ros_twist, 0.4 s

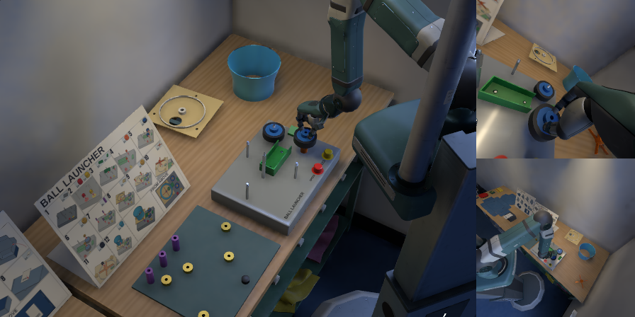R 438 143 980, 0 3 -100, 96 29 1, 11, tips 16 29 125, 15 64 126, 6 45 63. Base. Camera -683 785 2249, 63 -24 -74, -35 -94 0

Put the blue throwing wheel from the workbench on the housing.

twist: {linear: {x: 0.000, y: 0.000, z: -0.022}, angular: {x: 0.00, y: 0.00, z: 0.00}}
gripper: {position: 0.000}
thumb: {thumb_x: 0.000, thumb_y: 0.000, thumb_z: 0.000}
index: {index_x: 0.000, index_y: 0.000, index_z: 0.000}
middle: {middle_x: 0.000, middle_y: 0.000, middle_z: 0.000}
cmd_vel: {linear: {x: 0.000, y: 0.000}, angular: {z: 0.000}}
